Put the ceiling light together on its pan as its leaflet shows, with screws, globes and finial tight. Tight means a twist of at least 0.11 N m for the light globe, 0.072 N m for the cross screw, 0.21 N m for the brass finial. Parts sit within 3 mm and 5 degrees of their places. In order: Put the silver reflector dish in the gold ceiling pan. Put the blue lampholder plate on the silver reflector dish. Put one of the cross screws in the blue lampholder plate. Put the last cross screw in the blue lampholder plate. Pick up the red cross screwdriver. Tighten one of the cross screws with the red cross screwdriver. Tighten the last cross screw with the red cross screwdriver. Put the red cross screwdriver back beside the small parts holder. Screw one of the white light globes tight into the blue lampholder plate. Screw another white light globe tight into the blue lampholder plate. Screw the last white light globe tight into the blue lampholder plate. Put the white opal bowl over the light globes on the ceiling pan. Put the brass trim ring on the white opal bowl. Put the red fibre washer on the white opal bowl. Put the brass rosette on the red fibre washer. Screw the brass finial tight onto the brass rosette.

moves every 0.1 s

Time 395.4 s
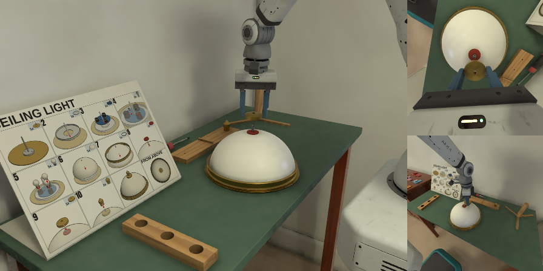C522 R536590500500600500400500509051e577468445

hold
hold
hold
hold
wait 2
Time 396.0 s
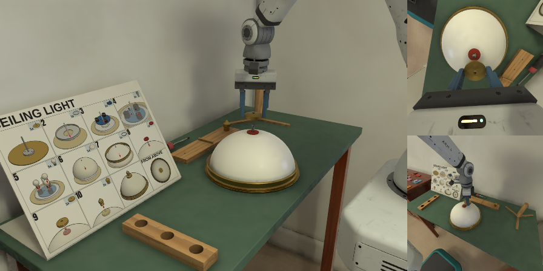C522 R536590500500600500400500509051e577468445

R499502489
R498505480
R498506481
R499508489
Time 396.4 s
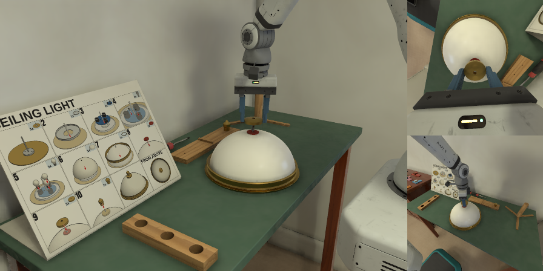C522 R535592494500600500400500509051e576467443

R500510495
R499511498
R500511499
R500511500
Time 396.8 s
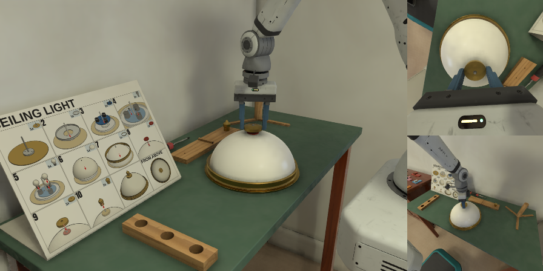C522 R535596493500600500400500509051e574469444

R500507500
R500502500
hold
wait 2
R500500500500500500515
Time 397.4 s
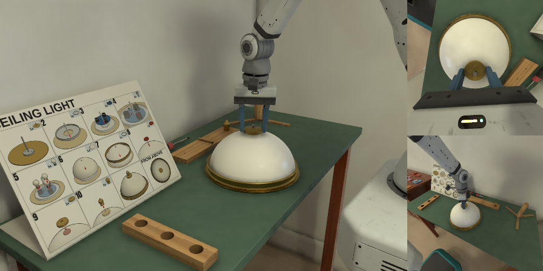C522 R535598493500600500400500509051e573470445

R500500500500500500508
hold
hold
hold
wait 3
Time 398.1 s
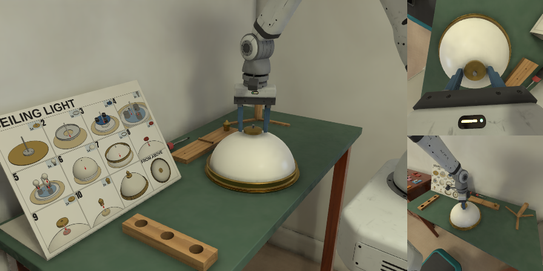C522 R535598493500600500400500509059e573470445

R499490508500497500500
R497482519500493500503
R494488534500487500500
R491501546500483500495
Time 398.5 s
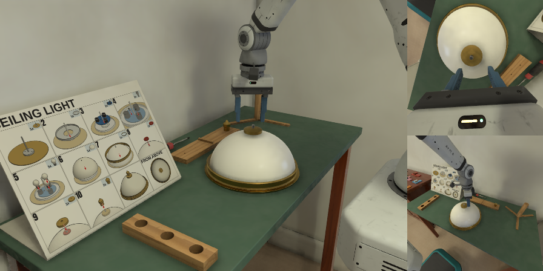C522 R533594503500600500400500495062e574470447

R489509553500480500500
R489510554500479500490
R489509554501479500500
R489510555501480500500
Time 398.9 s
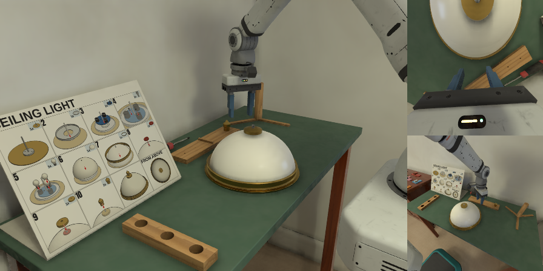C522 R529597524500600499405500469052e569483462

R489510555501480500500
R489510554501479500496
R489510554501479500500
R489511554501480500500
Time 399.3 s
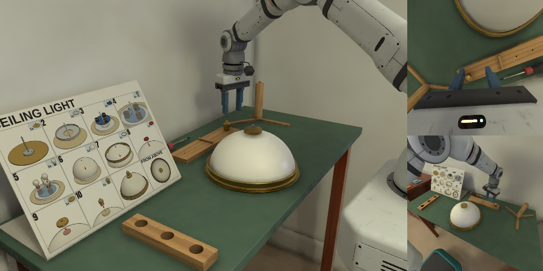C522 R524602547500600499419500441048e565501476

R491513549501482500500
R492515541501484500500
R494521526501490500500
R497526512501496501503
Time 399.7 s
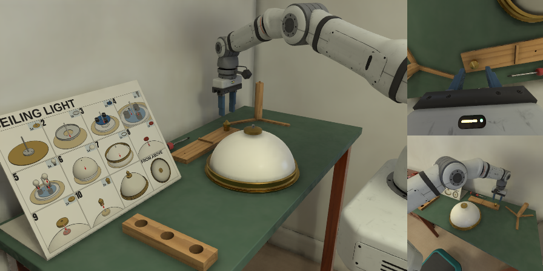C522 R520610565501600500435500424048e563525486

R499518503501499501500
R500505501500500500497
R500499500500500500500
hold
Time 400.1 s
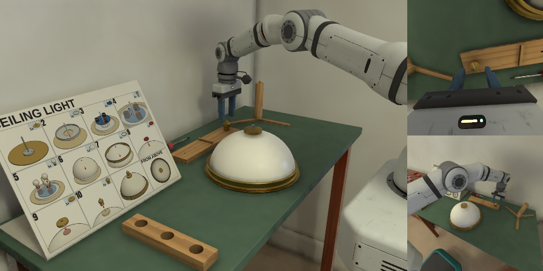C522 R520613566500600500435500424046e563529487

hold
hold
R500500500
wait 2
R500505500500500500492
R500510500
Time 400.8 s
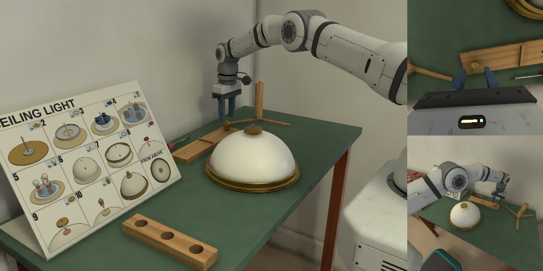C522 R520614566500600500435500424043e563529487

R500513500
R500512501
R500511500
R501511500
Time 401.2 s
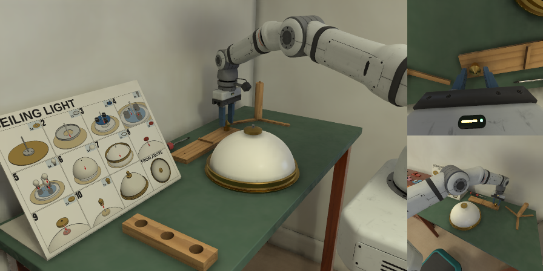C522 R520620566500600500435500424038e562532488

R501510500
R500507500
R500503500
R500501499
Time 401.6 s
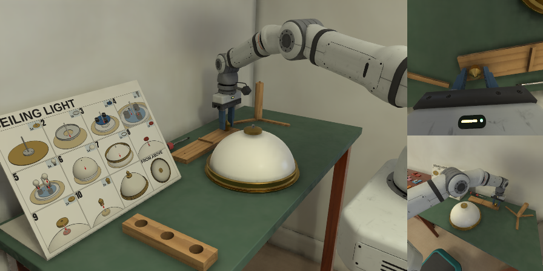C522 R520623566500600500435500424038e562534488

R500500500500500500462
hold
hold
hold
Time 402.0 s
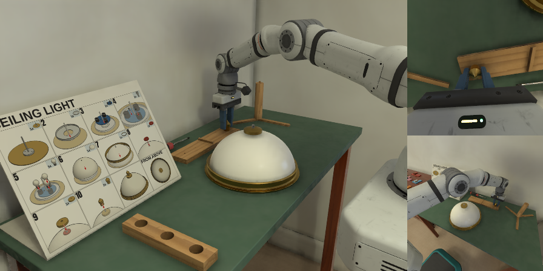C522 R520623566500600500435500424027e562535488

hold
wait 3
R501483495500495500500
R503467487500489500500
R505462472501476500500
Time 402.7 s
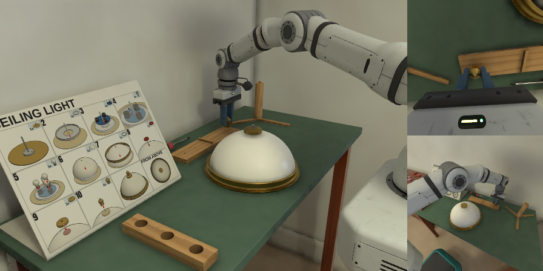C522 R520618565500600500439500420027e563526486

R508470458500463500500
R510474449500456499500
R511475446500453499500
R511476444500451499500
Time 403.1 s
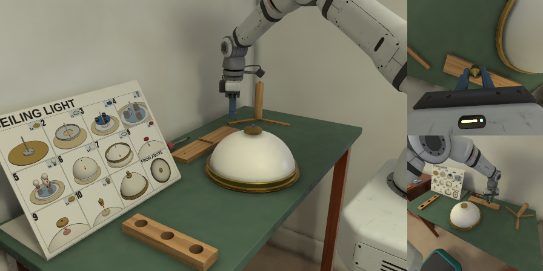C522 R525605543500600501499501400027e566499474

R511476444499451499500
R511476445499451499500
R511476445500451500500
R511477445500450500500
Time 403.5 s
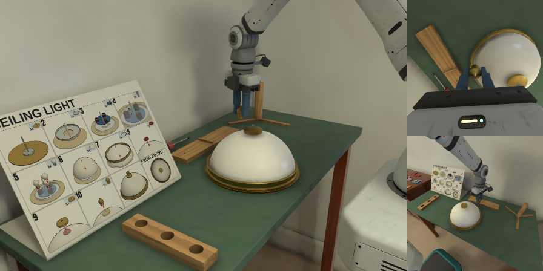C522 R530595519500600501566501425027e571479458

R510477445500451499500
R510478446499452499500
R510481449499455499500
R508494461499465500500
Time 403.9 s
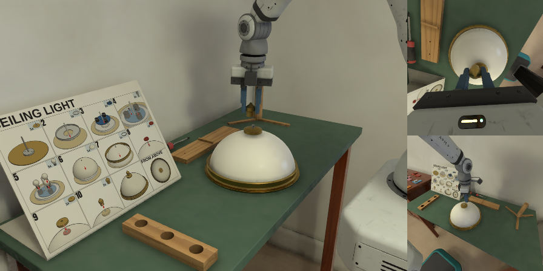C522 R534586496500600501599500486027e578466441

R504507474499476500500
R501509488499488500500
hold
hold
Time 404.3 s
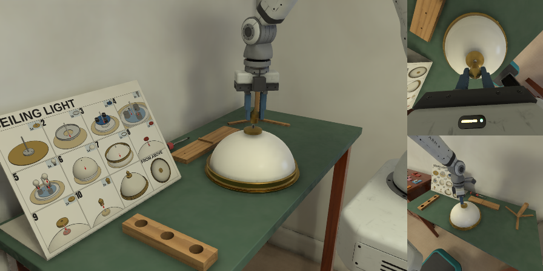C522 R535588489500600500600500509027e578464438

hold
hold
hold
hold
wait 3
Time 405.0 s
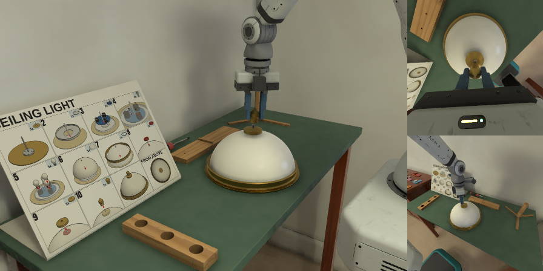C522 R535588489500600500600500508027e578464438

R500501505
R500504510
R500506509
R500506503
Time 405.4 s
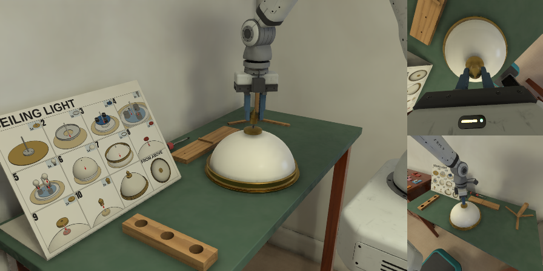C522 R535590493500600499600500508027e577466441

R500504500501500500500
R500504500
R500504500
R500504500
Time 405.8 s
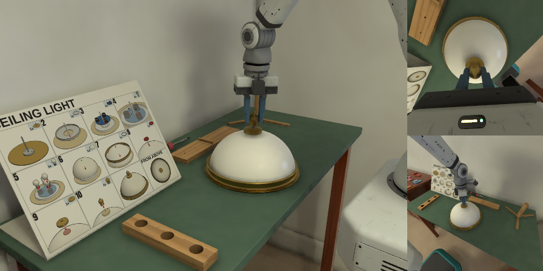C522 R535591492500600500600500508027e576466441

R500504500
hold
hold
R500500500500522500500
R500500500500545500500
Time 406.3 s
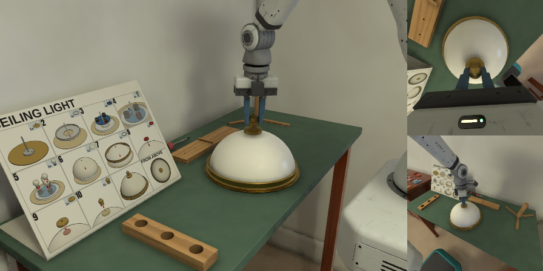C522 R535592492500600500600500505027e576467442

R501500500500554500500
R501500500500554500500
R501500500500554501500
R501500500500555501500
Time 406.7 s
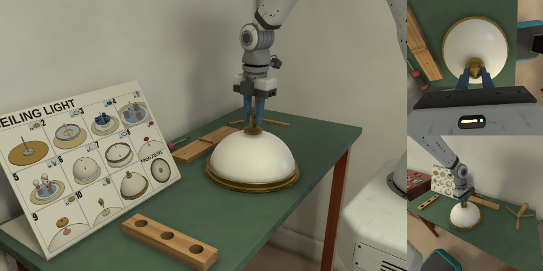C522 R535592492500600501574500432027e576467442

R502500500500555501500
R502500499500554501500
R502500499500554500500
R502500499499555500500
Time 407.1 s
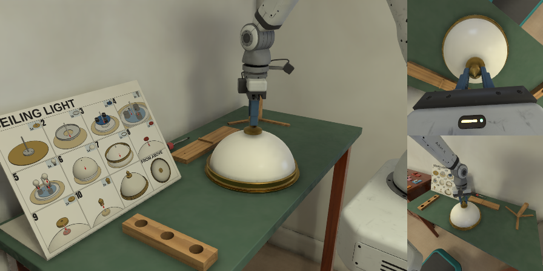C522 R535592493500600501491501400027e576467442

R502500498499555500500
R502500498499555500500
R502500498499554501500
R502500498499554501500
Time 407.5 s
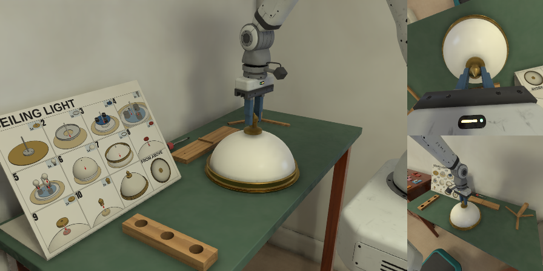C522 R535592493500600501422501438027e576467442

R501500497499555501500
R501500497499555501500
R501500497499554501500
R500500497499554501500
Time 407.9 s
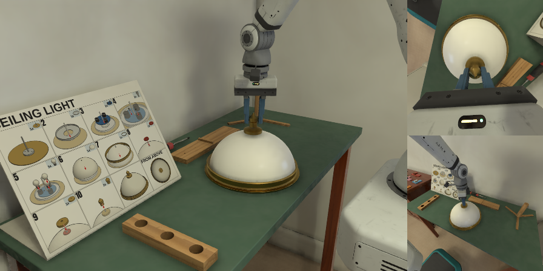C522 R535592493500600501400500504027e576467442

R500500497499555501500
R500500497499555501500
R500500497499554502500
R499500498500554502500
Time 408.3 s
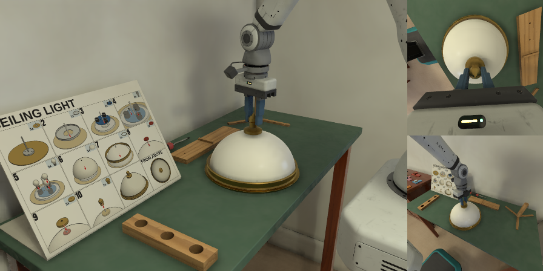C522 R536592493501600500442500582027e576467442

R499500498500555501500
R499500498500555501500
R499500498500554501500
R499500499500550501514
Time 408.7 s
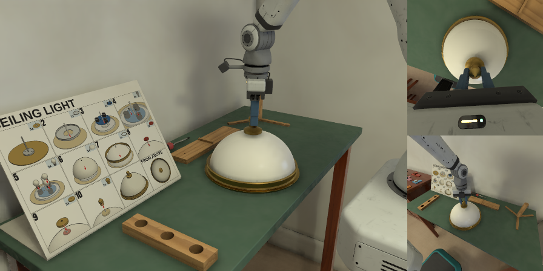C522 R536592493500600500520500598027e576467442

R499500499500532501508
hold
R500500500500502500500
R500500500500496500500
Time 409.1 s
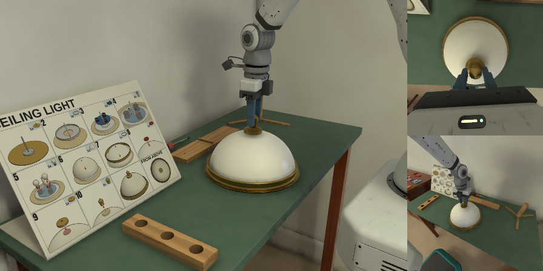C522 R535592493500600500547500588035e576467442

R500500500500476500500
R500500500500456500500
R500499500500446500500
R500500500500444499500
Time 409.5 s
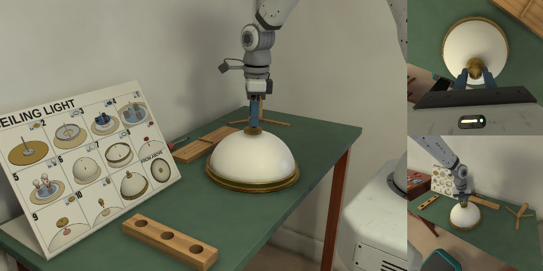C522 R535592493500600500494500600035e576467442

R500500500501443499500
R500500499500443500500
R501499499500443500500
R501500500500444500500
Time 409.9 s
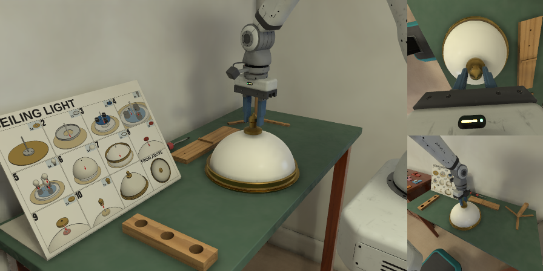C522 R535592492500600500428500570035e576467442

R500500500500444500500
R500500500500444499500
R500500500501443499500
R500500500500443500500
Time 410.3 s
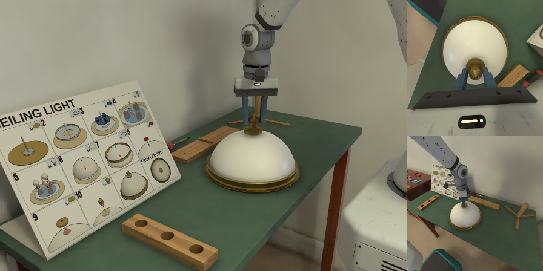C522 R535592492500600501402500482035e576467442

R500499500500444500500
R500499500500444500500
R500500500501443499500
R500500500501443499500
